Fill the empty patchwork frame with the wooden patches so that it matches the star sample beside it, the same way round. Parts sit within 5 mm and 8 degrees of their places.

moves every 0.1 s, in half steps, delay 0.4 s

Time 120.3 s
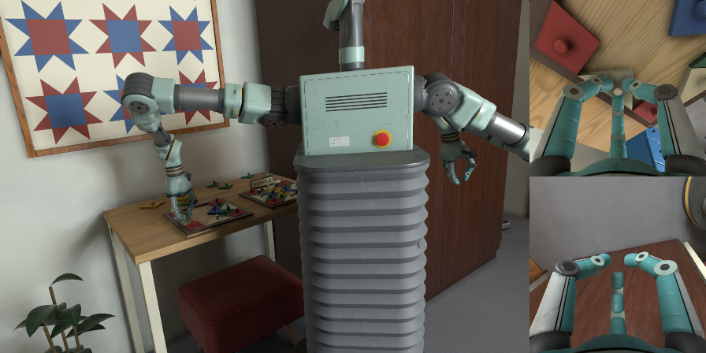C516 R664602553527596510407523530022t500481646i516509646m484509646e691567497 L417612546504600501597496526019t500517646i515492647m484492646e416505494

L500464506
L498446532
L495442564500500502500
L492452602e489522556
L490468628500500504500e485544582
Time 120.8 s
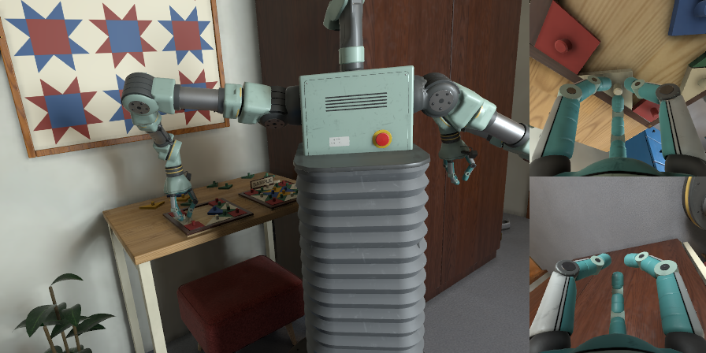C516 R664602553527596510407523530022t500481646i516509646m484509646e691567497 L417611546504600501597496526021t500519646i516491647m484491646e416504493

L490484644e484564600
L488494648500500504500
L490502646
L490508636500500504500
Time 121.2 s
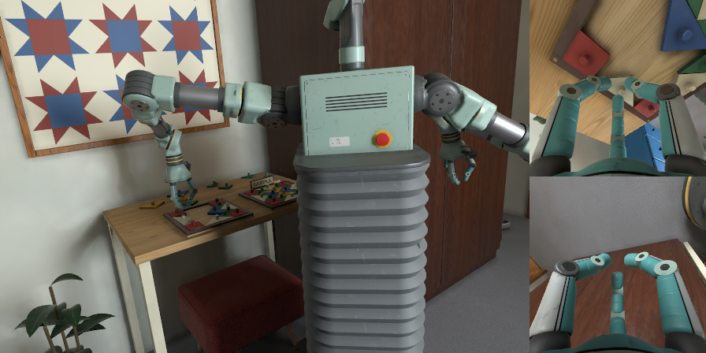C516 R664602553527596510407523530022t500481646i516509646m484509646e691567497 L416603555503600501597497525021t500519646i516491647m484491646e415503496

L494508610
L495506578
L497502544
hold
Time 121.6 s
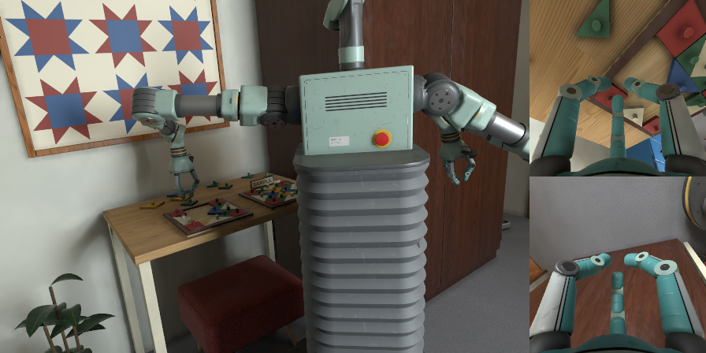C516 R664602553527596510407523530022t500481646i516509646m484509646e691567496 L414601579502600501597498525021t500519646i516491647m484491646e413514514

hold
hold
hold
hold
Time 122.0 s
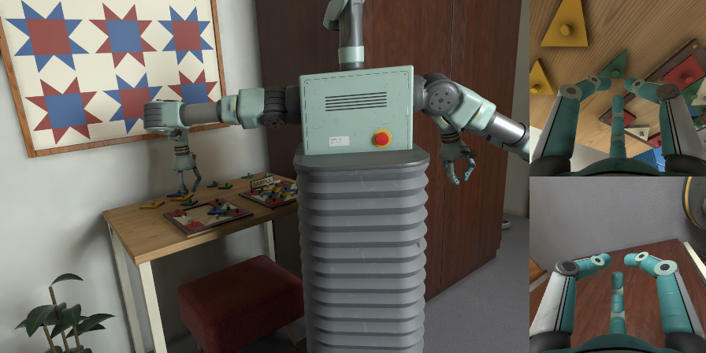C516 R664602553527596510407523530022t500481646i516509646m484509646e691567496 L412603595501600500597499525021t500519646i516491647m484491646e415524528

hold
L500514498
L500532498
L500546498
L502548498t500496500i496502500m503502500
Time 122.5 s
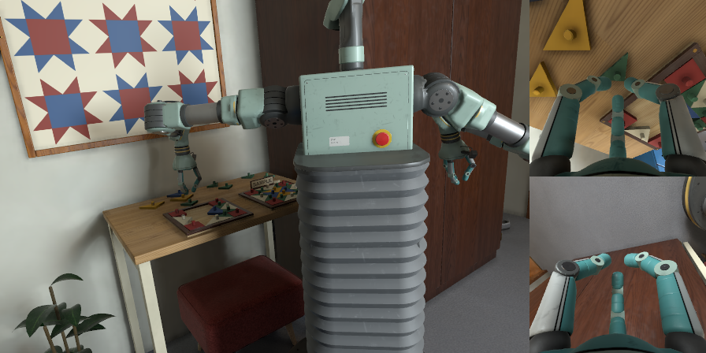C516 R664602553527596510407523530022t500481646i516509646m484509646e691567496 L412603596500600500597499525021t500519646i516491647m484491646e415524528

L500536498m504502500
L502524498t500495500i495503500m504502500
L502510498t500495500i495503500m504502500
Lt500496500i495503500m504502500
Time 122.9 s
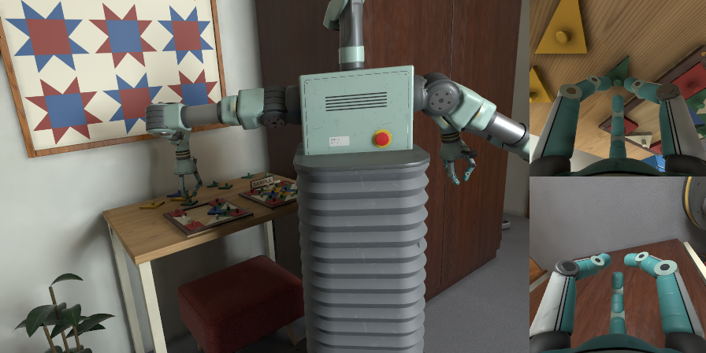C516 R664602553527596510407523530022t500481646i516509646m484509646e691567496 L412609596501600500597499525021t500519646i516491647m484491646e416525529

Li499500500m502501500
L500496498t500498498i495503497m504502497
L500482498t500494497i491505494m508505495
L500464496t500492495i488507492m511507493
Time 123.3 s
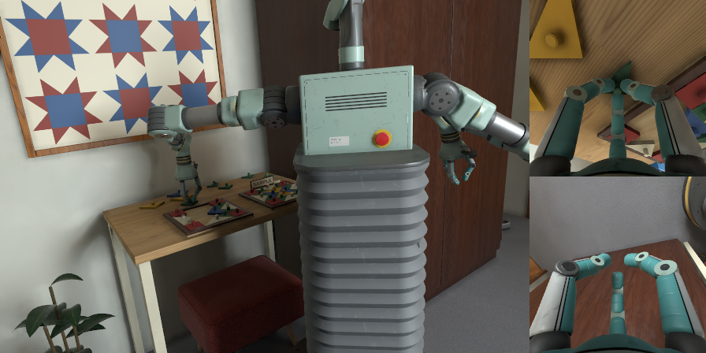C516 R664602553527596510407523530022t500481646i516509646m484509646e691567496 L412613596500600501597499525010t500512647i511494648m488493647e416527530

L504444486500498500500t500492496i489506493m510506494
L510436468500492500500i490506494m511505494
L519442432500476502500
L528456398500458502500
L534474370500440500500e492430398
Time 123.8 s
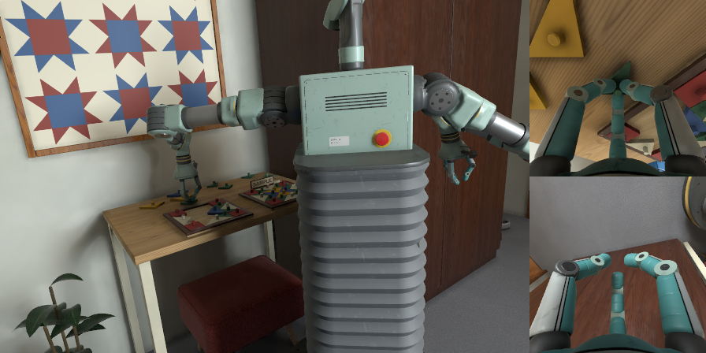C516 R664602553527596510407523530022t500481646i516509646m484509646e691567496 L412610596500600500597500525007t500512646i510495646m489494646e416525529

L538486357500430498500e498434390
L540496353500426498500e506436394
L542502353500424498500e512442396
L540508357498426500500e515450402
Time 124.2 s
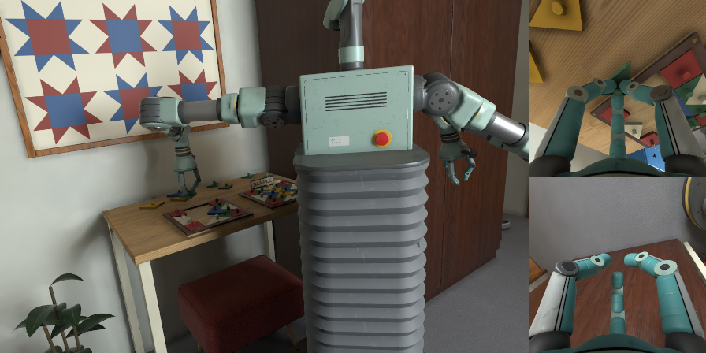C516 R664602553527596510407523530022t500481646i516509646m484509646e691567496 L415602584499600500592501540007t500512646i510495646m489494646e414515516

L538510365498430500500e517462404
L530510390500444500500
L523508418500462498500
L513504454500480498500
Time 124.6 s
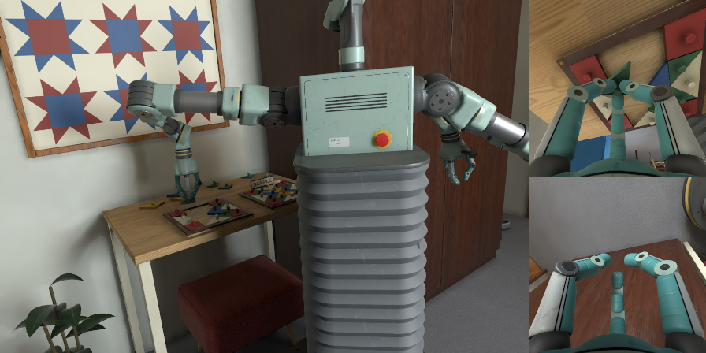C516 R664601553527596510407523530022t500481646i516509646m484509646e692567497 L421601563499600501571500570007t500512646i510495646m489494646e414507502

L506500478
L502498492
hold
hold
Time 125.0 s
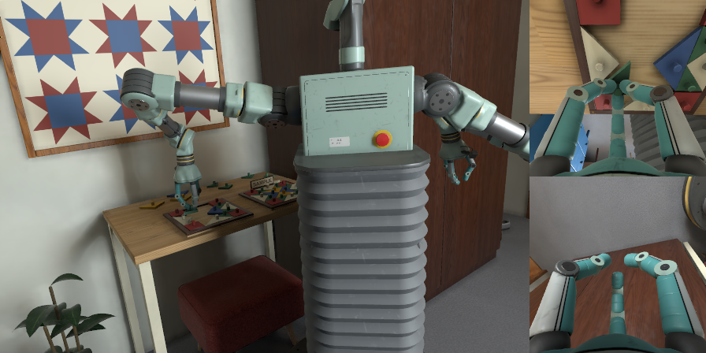C516 R664602553527596510407523530022t500481646i516509646m484509646e691567497 L426603544499600501543500590007t500512646i510495646m489494646e417502488

hold
L498510498
L496522500500502500500
L496530500
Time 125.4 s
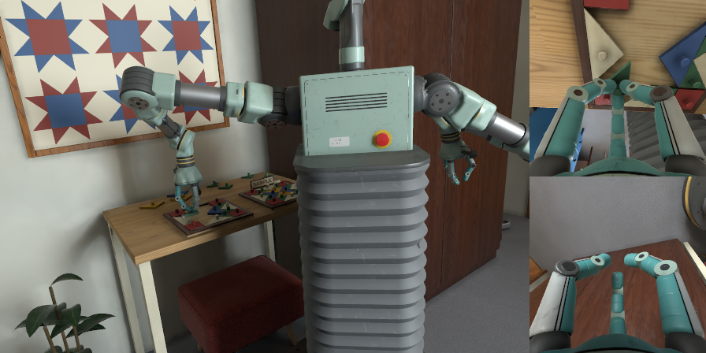C516 R664602553527596510407523530022t500481646i516509646m484509646e691567497 L427603541500600500540500592007t500512646i510495646m489494646e418501486

L498530500
L500524498
L500518498
L498514496
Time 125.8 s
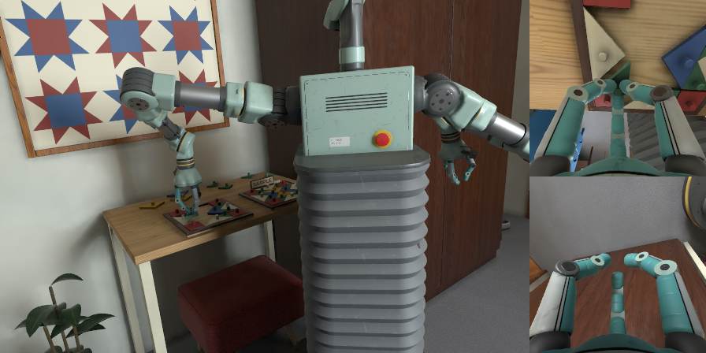C516 R664602553527596510407523530022t500481646i516509646m484509646e691567497 L427606541500600500540500591007t500512646i510495646m489494646e417502487

L496510492
L496508492
L498504492
hold
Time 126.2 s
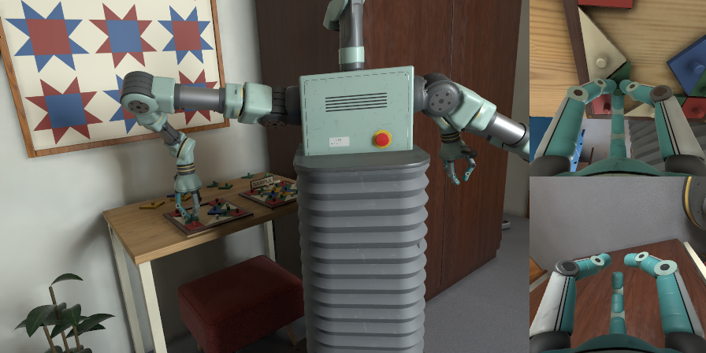C516 R664602553527596510407523530022t500481646i516509646m484509646e691567497 L426610541500600500541500591007t500512646i510495646m489494646e416504490

hold
L500498498
Li490505495m510506494
hold
